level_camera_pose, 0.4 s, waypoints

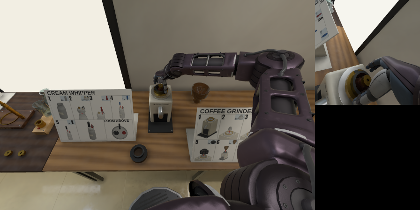R 15 449 480, -1 100 0, -54 0 84, 74, tips 12 -4 105, 20 82 106, 5 83 105, -8 34 55, -18 33 50. Base. Head -22 51. Camera 702, 0 78 63, 100 0 0
R504612370499600500446500584074t500500500i500500500m500500500r500500500l500500500 B500500500 E500500

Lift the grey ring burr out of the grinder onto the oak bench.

R504614370499600500446500584074
